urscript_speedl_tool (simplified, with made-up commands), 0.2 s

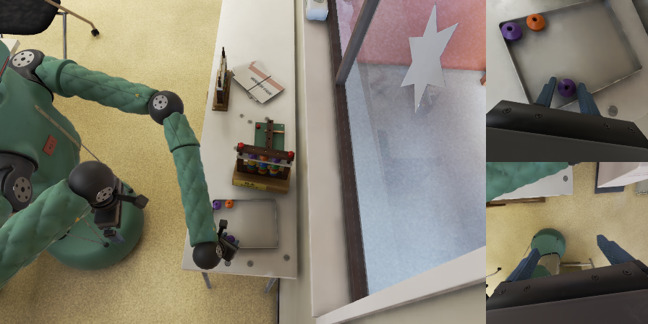R -292 837 306, 0 100 0, 10 0 -100, 110. L -15 1200 360, 32 82 48, 83 0 -56, 41. Base. Camera 1221, 2 87 49, 100 -3 0

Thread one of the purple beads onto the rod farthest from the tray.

right: speedl(in_tool([0.000, 0.000, 0.000, 0.00, 0.00, 0.00]), a=5)
right: rq_move(0)
left: speedl(in_tool([0.000, 0.000, 0.000, 0.00, 0.00, 0.00]), a=5)
left: rq_move(252)
set_base([0.000, 0.000, 0.00])
